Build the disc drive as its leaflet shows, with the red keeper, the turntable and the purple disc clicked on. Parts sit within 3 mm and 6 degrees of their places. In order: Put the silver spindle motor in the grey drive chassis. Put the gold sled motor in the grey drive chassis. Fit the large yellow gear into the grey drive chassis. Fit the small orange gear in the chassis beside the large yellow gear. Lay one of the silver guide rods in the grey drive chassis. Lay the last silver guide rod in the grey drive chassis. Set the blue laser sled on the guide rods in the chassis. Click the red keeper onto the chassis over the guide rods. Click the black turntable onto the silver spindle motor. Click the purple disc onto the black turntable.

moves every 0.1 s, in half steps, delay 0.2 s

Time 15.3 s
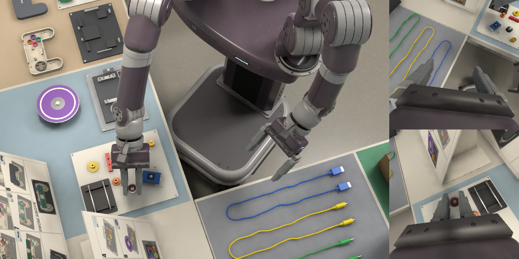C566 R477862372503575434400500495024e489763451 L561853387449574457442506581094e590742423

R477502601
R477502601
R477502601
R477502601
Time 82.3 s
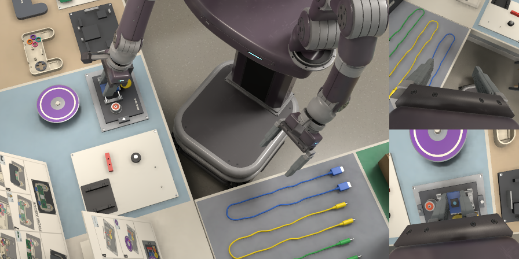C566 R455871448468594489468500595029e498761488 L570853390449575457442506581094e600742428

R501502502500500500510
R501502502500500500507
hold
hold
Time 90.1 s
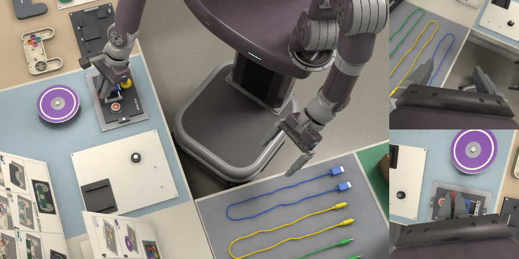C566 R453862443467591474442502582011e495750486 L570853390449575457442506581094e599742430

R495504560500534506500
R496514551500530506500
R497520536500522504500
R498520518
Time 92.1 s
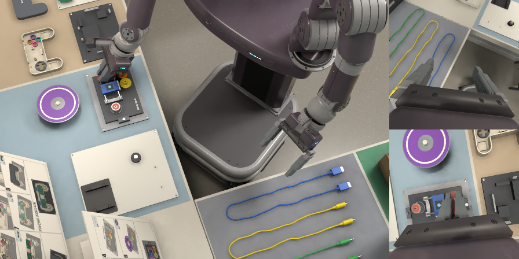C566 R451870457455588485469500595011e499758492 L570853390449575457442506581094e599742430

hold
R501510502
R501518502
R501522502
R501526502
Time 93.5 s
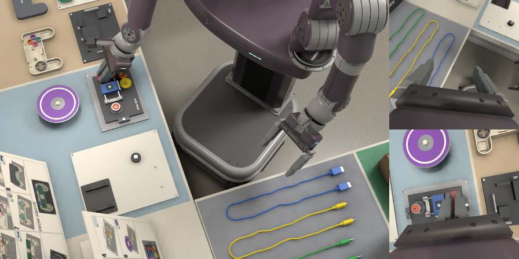C566 R451870457454588485469500595011e500759492 L570853390449575457442506581094e599742430

hold
hold
R501494502499500498510
R501494502499500498505
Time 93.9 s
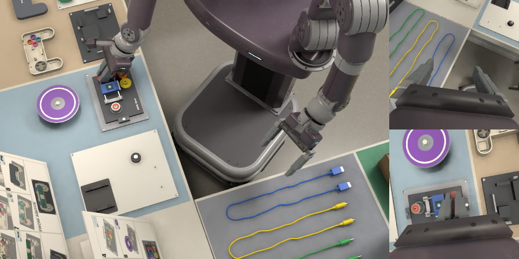C566 R451870457455588486469499595011e499759492 L570853390449575457442506581094e599742430

hold
hold
R501498502
R500484500
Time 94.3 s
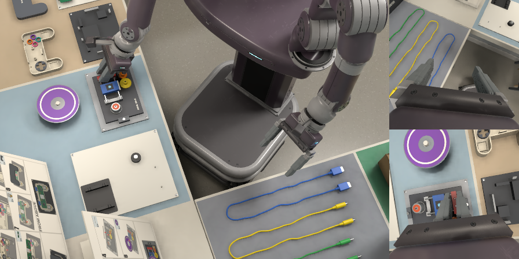C566 R452869457455588485469500595016e499758492 L570853390449575457442506581094e599742430

R503468497500498500500
R514462480499494503500
R525466460498488505500
R537480436496482506500
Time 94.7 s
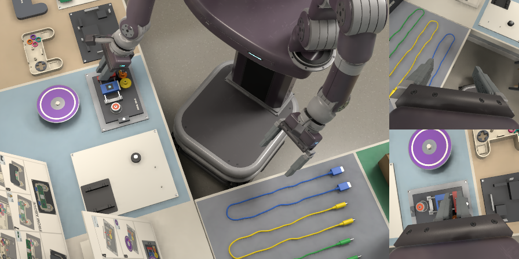C566 R452864456455588484467500594016e501753493 L570853390449575457442506581094e599742430

R546490420494478507500
R552498413495476508500
R554498413493476509500
R552498413493474509500
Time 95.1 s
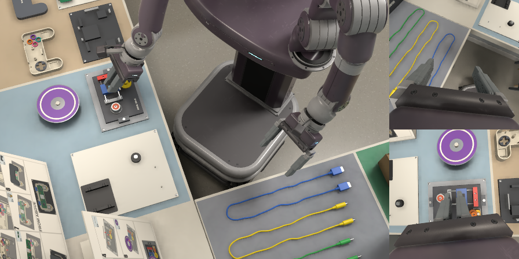C566 R462861440453585475454500589016e506754488 L570853390449575457442506581094e599742430

R552498413492474507500
R552498413492474507500
R552498413492474507500
R551498416493476509500
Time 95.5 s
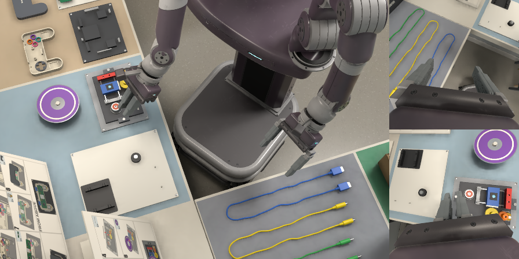C566 R472861422453580463439501579016e511758482 L570853390449575457442506581094e599742430

R549498421495478508500e518518463 Le501500502
R538506438494482507500e514524469
R526518458495486504500e509528479 Le501502497
R514522480e504528488
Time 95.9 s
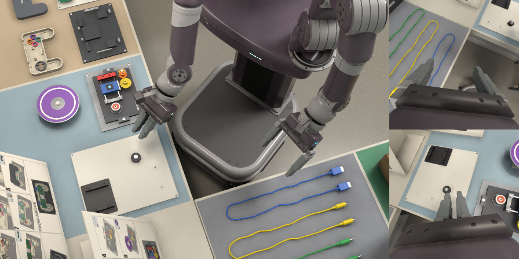C566 R482862406455576454428499569016e515762475 L570853390449574457442506581094e599742430

R503518492e499518492
R500512500
hold
hold
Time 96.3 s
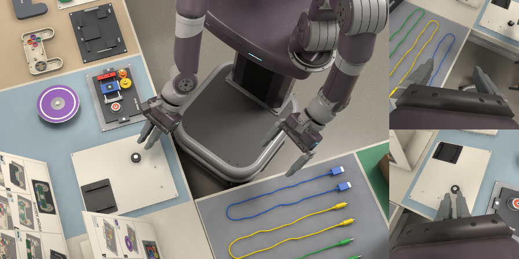C566 R484866403456575451426499567016e515767473 L570853390449575457442506581094e599742430

hold
hold
R488502492500498500528
R478508481
R468514472
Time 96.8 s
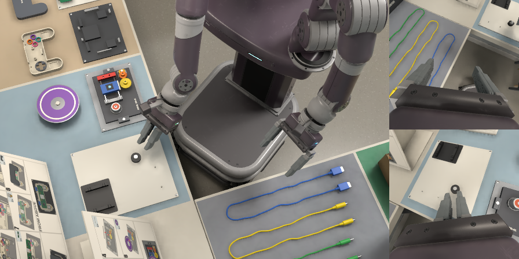C566 R483866403456575451425500566030e515767473 L571853390449575457442506581094e599742430

R464518469
R472524479
R487528488
R495526498
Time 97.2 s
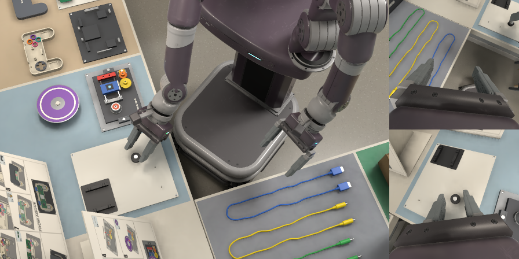C566 R477870397456576451425499566044e511772467 L570853390449575457442506581094e599742430

R498518501
R501508502
hold
hold
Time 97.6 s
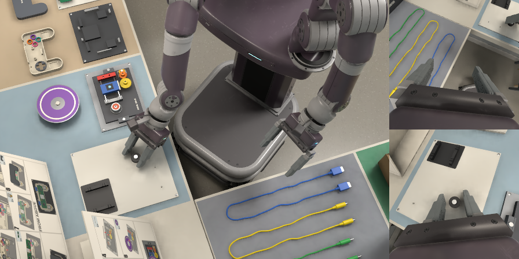C566 R476875396456575451425499566044e510776466 L570853390449575457442506581094e599742430

hold
R499498503499500498460
R499498503499500498460
R501498502500500500460
R501498502500500500490
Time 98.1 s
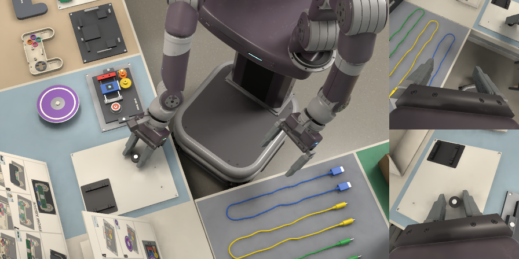C566 R476875396457576451425500566026e510776466 L570853390449575457442506581094e599742430

R501488502500500500490
R499468503498500501490
R498446511498502501500
R495432526500504500500
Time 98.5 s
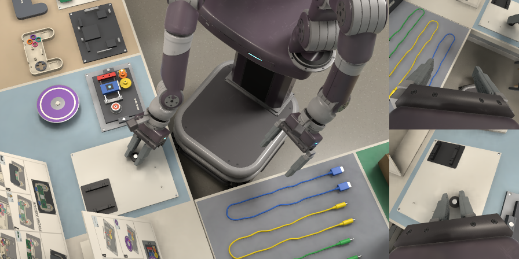C566 R476872396457575451425500566026e510774467 L570853390449575457442506581094e599742430

R489440549500510500500
R481466578502514499500
R476488597502518499500
R472498605500520500500
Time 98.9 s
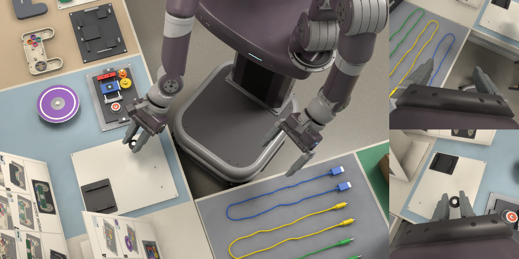C566 R474861405454575453429501570026e511764475 L570853390449575457442506581094e599742430

R474500604501520502500
R475502602503520501500e498482544
R477504590502518499500e495478526 Le501498497
R480506576502516499500
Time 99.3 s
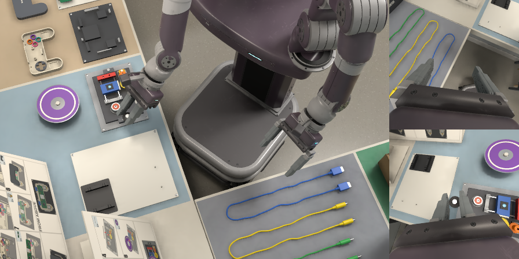C566 R469861426448575459439500579026e511760487 L570853390449575457442506581094e599742430

R486512553
R494516528500506500500
R497516510
hold
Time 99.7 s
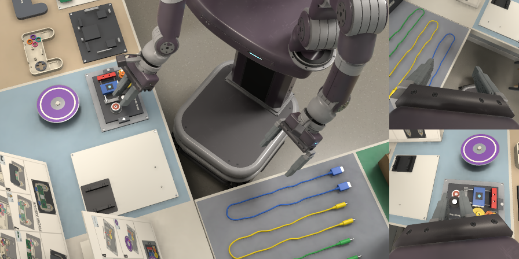C566 R466863437446575463445500583026e510759490 L570853390449574457442506581094e599742430

hold
hold
hold
hold
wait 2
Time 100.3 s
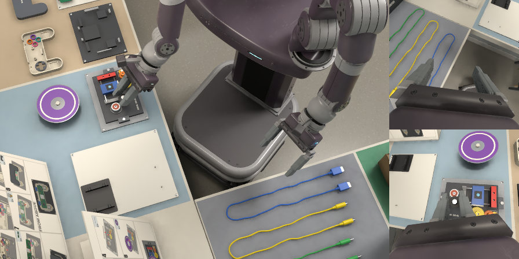C566 R466864437445575464445501584026e510760490 L570853390449575457442506581094e599742430

R492498497
R483498489
R477498485
R476500488501500502500
R481500490
R489502494
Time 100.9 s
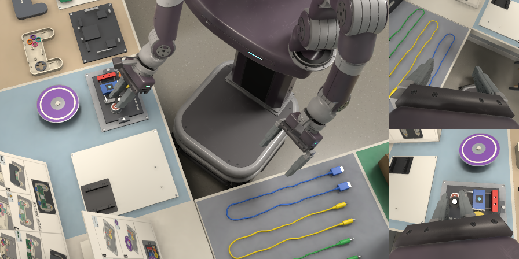C566 R462864434445576464445500584026e508761488 L570853390449575457442506581094e599742430

R497504497
R500506500
R501510502
R499512503
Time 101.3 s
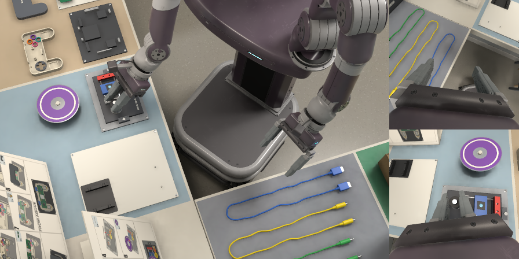C566 R460865433445575464445500584026e507762487 L570853390449575457442506581094e599742430

R499512503
R501510502
R501506502
hold
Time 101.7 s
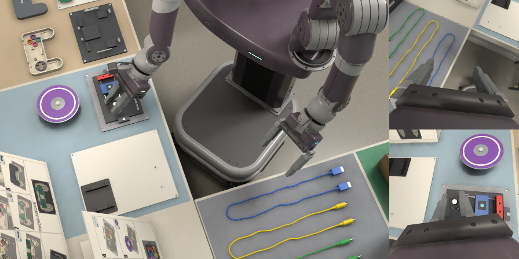C566 R460868433445575464445500584026e506764486 L570853390449575457442506581094e599742430

hold
R501504502501500497510
R501504502501500497508
R498498501500500500500
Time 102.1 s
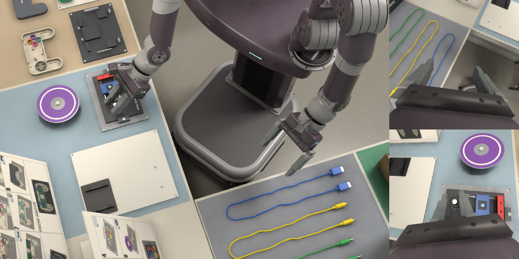C566 R460868433445575464445500583029e506765486 L571853390449574457442506581094e599742430

R501488502
R501482502
R501480502
R501486502
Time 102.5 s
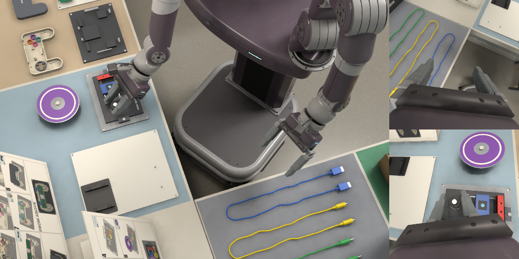C566 R460867433445575464445500583034e507763486 L570853390449575457442506581094e599742430

R501492502
hold
hold
R498498501500500500485
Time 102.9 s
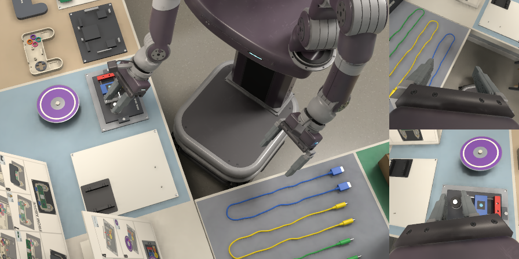C566 R460865433445575464445500583034e507762487 L570853390449575457442506581094e599742430

hold
R501498502
hold
R501500502
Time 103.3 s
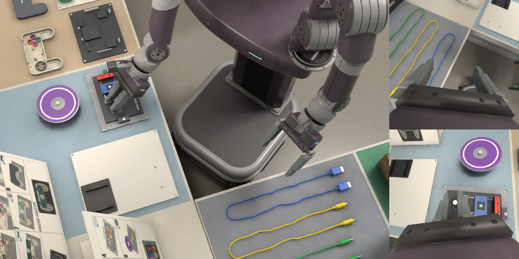C566 R460865433445575464445500583019e507762487 L570853390449575457442506581094e599742430

R500504500
R500508500
R501508502
R501506502
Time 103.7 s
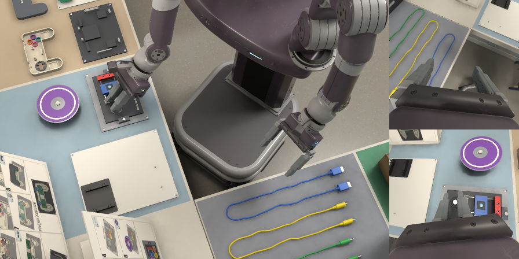C566 R460866433445575464445500583019e507763486 L570853390449575457442506581094e599742430

R501506502
hold
hold
R501512502
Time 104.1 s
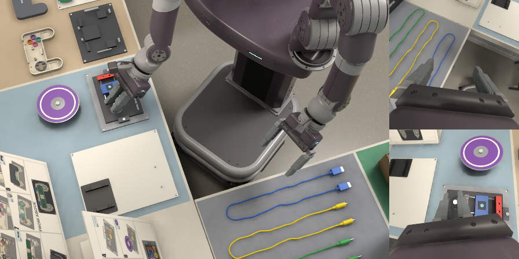C566 R460866433445575464445500583019e507763486 L571853390449574457442506581094e599742430

R501520502
R501524502
R501528502
hold
hold
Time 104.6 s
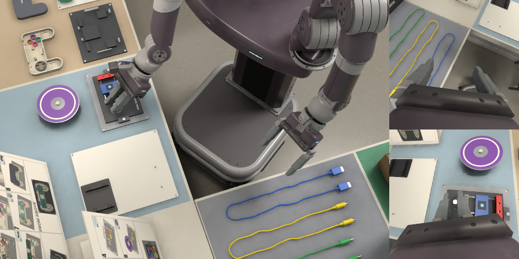C566 R460866433444574463445500584019e507764486 L571852391449574457442506581094e599742430

hold
R499520503
R499510503
R501504502
R500496500
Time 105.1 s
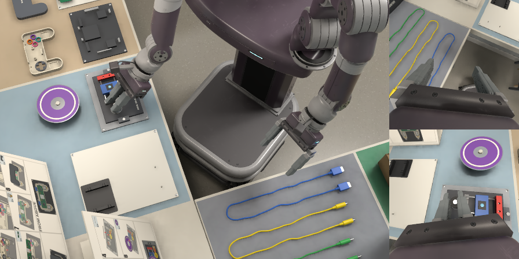C566 R460866433444574463445500584019e507764486 L571853391449574457442506581094e599742430

R500480500
R496464501503500501500
R490460497515500505500
R483468494525502510500
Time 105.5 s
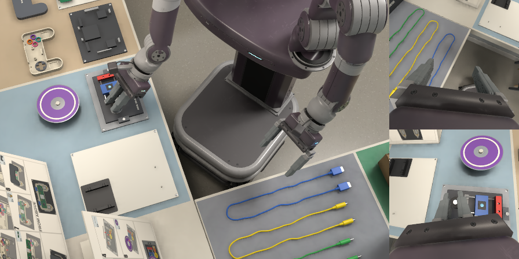C566 R460864432445575464445500583019e507760487 L570853390449575457442506581094e599742430

R477484492532502511500
R477494492535502512500
R478500493535504512500
R479500495536504514500
